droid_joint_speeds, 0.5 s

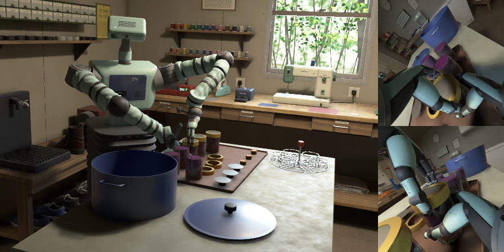R joints 86 -5 -107 77 40 -108 -126, 475 189 43, 65 68 -34, 72 -69 0, 62, tips 15 1 105, 20 74 105, 5 76 105. L joints 110 72 -120 125 -146 38 -113, 468 182 101, 0 0 -100, -89 45 0, 70, tips 19 2 104, 19 -81 105, 4 -81 105. Torso joints 239. Base. Camera 2020 -573 571, -88 42 -23, 42 91 5

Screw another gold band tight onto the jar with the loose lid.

[0.00, 0.00, 0.00, 0.00, 0.00, 0.00, 0.00, 0.00, -0.004, -0.023, -0.003, 0.000, 0.025, -0.001, 0.000, 0.026, 0.000, 0.00, 0.00, 0.00, 0.00, 0.00, 0.00, 0.00, 0.00, -0.010, 0.015, 0.000, 0.001, -0.012, 0.000, 0.002, -0.014, 0.000, 0.000, 0.000, 0.000, 0.000]
